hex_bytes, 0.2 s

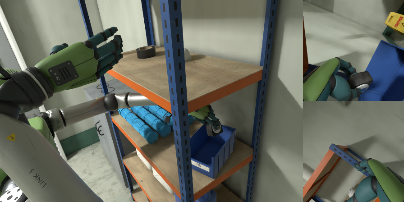R -143 57 438, 6 -14 99, 99 -12 -8, 96, tips 15 -12 123, 21 106 124, 4 106 125, -13 107 122, -28 104 102. L 202 537 759, 60 80 10, -57 33 75, 26, tips 15 -24 124, 24 -65 126, 6 -65 126, -10 -43 56, -22 -41 51. Camera 717, -6 44 89, 99 14 0

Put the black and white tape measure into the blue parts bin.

8008008008008008000008008008008008008008008008008008008008008008008618768FD6C88867F5E1C800800800800800800800800800800800800800800800
